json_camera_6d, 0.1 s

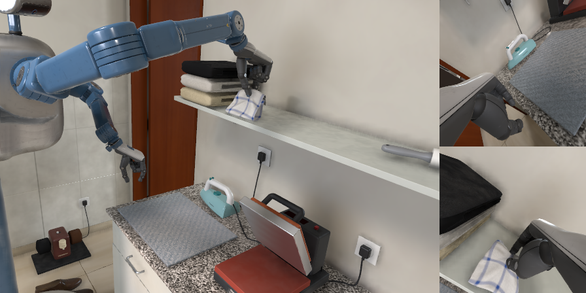R 119 -212 1234, 3 91 41, 78 -28 56, 0, tips 20 56 175, 23 79 177, 9 64 89, -14 61 79, -31 59 72. L -446 166 1672, -8 94 33, -94 3 -33, 24, tips 21 -35 177, 21 -98 178, 9 -62 105, -14 -57 93, -30 -56 84. Camera 862, 7 -94 -33
{"right": {"position": [0.119, -0.212, 1.234], "rotation": [-0.630, -0.303, 0.715, 0.776, -0.283, 0.564], "gripper": 0.000, "thumb": [0.020, 0.056, 0.175], "index": [0.023, 0.079, 0.177], "middle": [0.009, 0.064, 0.089], "ring": [-0.014, 0.061, 0.079], "little": [-0.031, 0.059, 0.072]}, "left": {"position": [-0.446, 0.166, 1.672], "rotation": [0.325, 0.337, -0.884, -0.942, 0.035, -0.333], "gripper": 0.024, "thumb": [0.021, -0.035, 0.177], "index": [0.021, -0.098, 0.178], "middle": [0.009, -0.062, 0.105], "ring": [-0.014, -0.057, 0.093], "little": [-0.030, -0.056, 0.084]}}

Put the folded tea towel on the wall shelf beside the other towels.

{"right": {"position": [0.140, -0.203, 1.254], "rotation": [-0.631, -0.299, 0.716, 0.773, -0.321, 0.547], "gripper": 0.000, "thumb": [0.023, 0.065, 0.173], "index": [0.024, 0.069, 0.174], "middle": [0.009, 0.064, 0.090], "ring": [-0.015, 0.061, 0.079], "little": [-0.030, 0.059, 0.073]}, "left": {"position": [-0.446, 0.166, 1.672], "rotation": [0.325, 0.337, -0.884, -0.942, 0.035, -0.333], "gripper": 0.023, "thumb": [0.021, -0.035, 0.177], "index": [0.021, -0.098, 0.178], "middle": [0.009, -0.062, 0.105], "ring": [-0.014, -0.057, 0.094], "little": [-0.030, -0.056, 0.084]}}
